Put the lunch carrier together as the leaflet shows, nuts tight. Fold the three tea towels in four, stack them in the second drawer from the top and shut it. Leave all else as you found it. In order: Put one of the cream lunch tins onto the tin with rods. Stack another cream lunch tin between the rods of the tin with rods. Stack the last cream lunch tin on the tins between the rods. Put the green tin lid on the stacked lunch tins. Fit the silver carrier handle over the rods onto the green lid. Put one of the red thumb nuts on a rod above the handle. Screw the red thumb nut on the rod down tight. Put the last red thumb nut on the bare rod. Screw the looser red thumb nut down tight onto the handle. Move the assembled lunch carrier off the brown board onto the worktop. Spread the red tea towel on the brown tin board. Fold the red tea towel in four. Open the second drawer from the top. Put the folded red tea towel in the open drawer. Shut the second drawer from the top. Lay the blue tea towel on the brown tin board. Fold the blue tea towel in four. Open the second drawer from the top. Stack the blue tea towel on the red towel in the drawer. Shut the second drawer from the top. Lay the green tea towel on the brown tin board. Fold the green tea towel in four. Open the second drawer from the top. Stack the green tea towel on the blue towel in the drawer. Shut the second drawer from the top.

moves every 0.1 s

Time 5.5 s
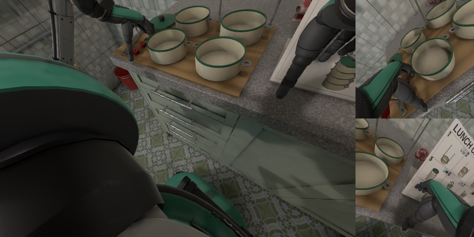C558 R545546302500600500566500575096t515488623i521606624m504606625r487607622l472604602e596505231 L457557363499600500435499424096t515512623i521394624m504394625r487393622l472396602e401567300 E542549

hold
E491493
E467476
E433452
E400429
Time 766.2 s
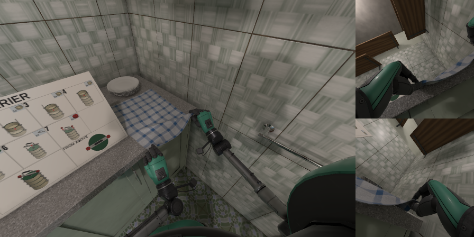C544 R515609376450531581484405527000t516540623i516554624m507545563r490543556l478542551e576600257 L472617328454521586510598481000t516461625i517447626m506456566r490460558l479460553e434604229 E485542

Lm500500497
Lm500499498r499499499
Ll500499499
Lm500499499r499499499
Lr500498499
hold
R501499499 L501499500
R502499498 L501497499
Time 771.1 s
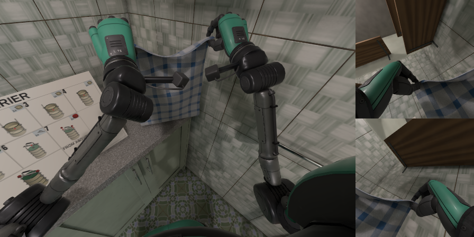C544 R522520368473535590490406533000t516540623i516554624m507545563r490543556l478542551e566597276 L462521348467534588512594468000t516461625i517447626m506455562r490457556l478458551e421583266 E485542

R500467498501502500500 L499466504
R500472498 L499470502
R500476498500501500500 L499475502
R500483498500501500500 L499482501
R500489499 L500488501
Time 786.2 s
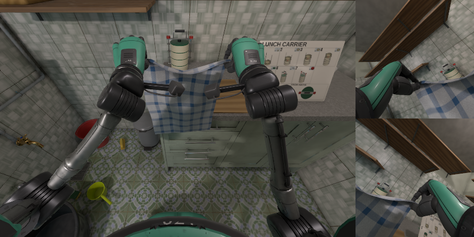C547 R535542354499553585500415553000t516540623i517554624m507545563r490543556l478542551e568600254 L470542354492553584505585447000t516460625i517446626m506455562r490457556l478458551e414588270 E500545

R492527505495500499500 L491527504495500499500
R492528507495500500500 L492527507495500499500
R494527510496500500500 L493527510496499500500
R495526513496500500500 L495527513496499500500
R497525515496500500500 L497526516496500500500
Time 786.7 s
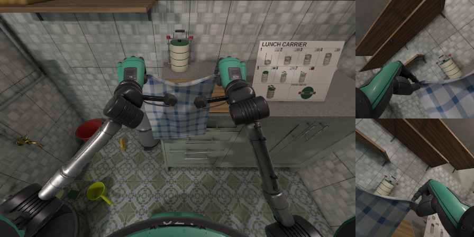C547 R532557360500560580500420560000t516540623i517554624m507545563r490543556l478542551e566601249 L466557359492560580506580440000t516460625i517446626m506455562r490457556l478458551e410590263 E500545

R499525517496500500500 L499524517496500499500
R500523518496500500500 L500523518496500499500
R500522519496500500500e502498507 L500523519496500500500
R500519517496500500500e507497509 L500520517496501500500
R500516514497500500500e506497507 L500516514497501500500
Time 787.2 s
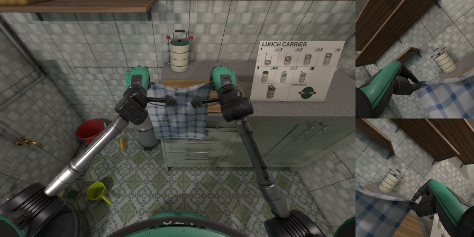C547 R531569369500566575500425566000t516540623i517554624m507545563r490543556l478542551e566600252 L466569368493566575506575434000t516460625i517446626m506455562r490457556l478458551e411590264 E500545

R499511509e502498504 L500511510498500500500
R499506505499500500500 L500506506
R500503502 L500502502
hold
L500500500
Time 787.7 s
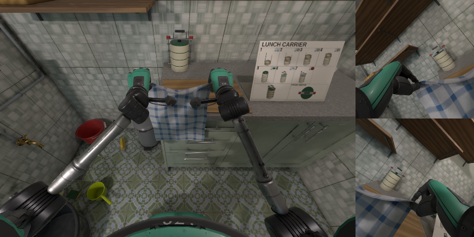C547 R531572371500567574500426567000t516540623i517554624m507545563r490543556l478542551e566600253 L466572371493567574506574434000t516460625i517446626m506455562r490457556l478458551e412590265 E500545

hold
hold
hold
hold
R501500500 L501499499
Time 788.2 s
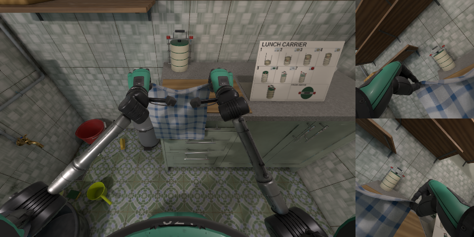C547 R531572371500567574500426567000t516540623i517554624m507545563r490543556l478542551e566600253 L466572371493567574506574433000t516460625i517446626m506455562r490457556l478458551e412590265 E500545

hold
hold
L500500500
hold
R500499499
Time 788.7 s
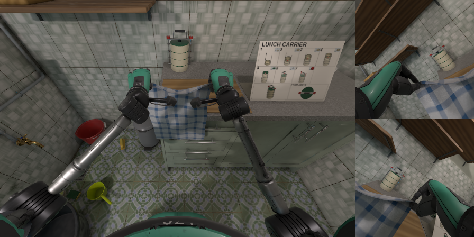C547 R532572371500567574500426567000t516540623i517554624m507545563r490543556l478542551e567600253 L466572370493567574506574434000t516460625i517446626m506455562r490457556l478458551e412590265 E500545

hold
hold
hold
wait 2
B502500500
B509500500
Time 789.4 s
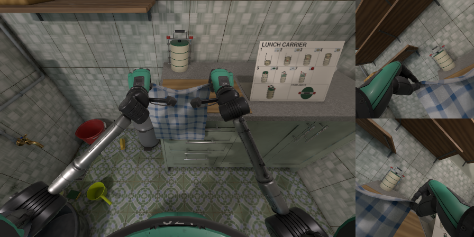C547 R532572371500567574500426567000t516540623i517554624m507545563r490543556l478542551e567600253 L466572371493567574506575434000t516460625i517446626m506455562r490457556l478458551e412590265 E500545

L500500501 B519500501
B527500501
R500503506 B532501501
B534501501
B532500502
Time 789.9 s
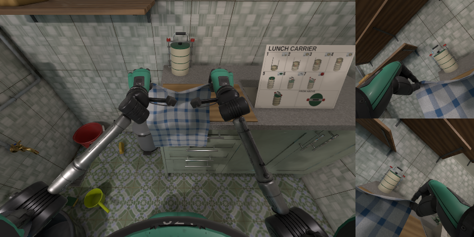C548 R532572371500567574500426567000t516540623i517554624m507545563r490543556l478542551e567600251 L466572370493567574506574433000t516460625i517446626m506455562r490457556l478458551e412590262 E500545

B527500502
B518500501
B508500500
hold
hold
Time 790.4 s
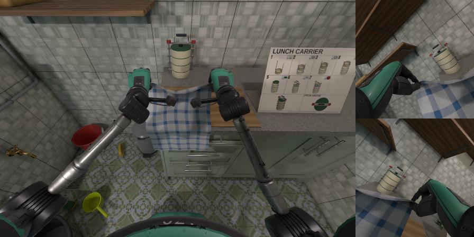C547 R532572371500567574500426567000t516540623i517554624m507545563r490543556l478542551e567600253 L466572371493567574506574433000t516460625i517446626m506455562r490457556l478458551e412590265 E500545

B500500500
hold
hold
hold
hold
